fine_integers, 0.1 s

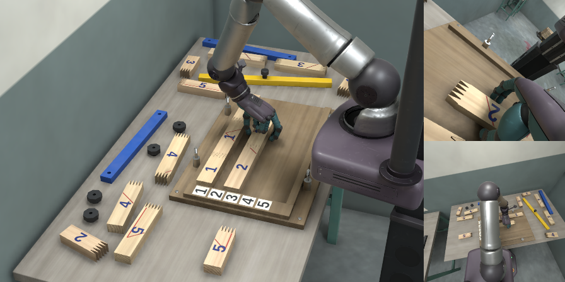R 396 -120 31, 0 0 -100, -98 -17 0, 56, tips 16 11 124, 24 81 125, 7 81 125, -10 41 58, -22 40 52. Base. Camera -267 1314 1148, 40 -70 -59, -87 -49 -2
39612,-12005,3134,24056,-20201,25,5581,1596,1058,12398,2393,8144,12513,651,8134,12493,-973,4149,5758,-2162,4003,5228,0,0,0

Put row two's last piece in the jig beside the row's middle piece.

39774,-12051,4584,24054,-20209,28,6150,1496,858,12398,2343,8463,12561,646,8455,12539,-973,4049,6158,-2179,3928,5617,2,-8,-3
